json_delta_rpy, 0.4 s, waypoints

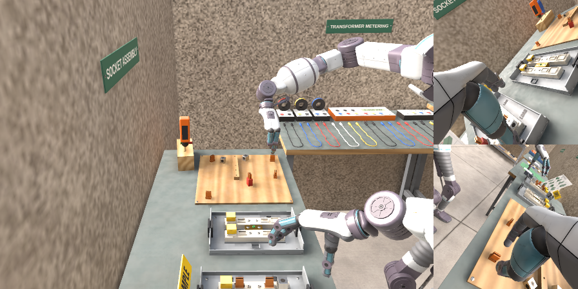R 590 -391 926, 1 1 -100, -10 100 1, 20, tips 21 30 153, 23 86 155, 8 54 93. L 557 345 971, 31 -4 -95, -84 45 -30, 119, tips 22 14 152, 30 -130 154, 6 -130 154. Base. Camera 698 1068 1592, 9 -91 -41, -100 -9 -1

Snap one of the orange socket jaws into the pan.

{"right": {"position": {"x": -3.0, "y": 2.1, "z": -6.7}, "rotation": {"roll": -0.5, "pitch": 0.5, "yaw": 0.0}, "grip": 0.14, "thumb": {"thumb_x": 0.0, "thumb_y": 3.0, "thumb_z": 0.0}, "index": {"index_x": 0.0, "index_y": -5.0, "index_z": 0.0}, "middle": {"middle_x": -0.1, "middle_y": 0.1, "middle_z": 0.0}}, "left": {"position": {"x": -0.1, "y": 0.0, "z": 0.1}, "index": {"index_x": 0.0, "index_y": 0.1, "index_z": 0.0}, "middle": {"middle_x": 0.0, "middle_y": 0.1, "middle_z": 0.0}}, "base": {"forward": 0.1, "left": -0.1, "turn_left": 0.0}}
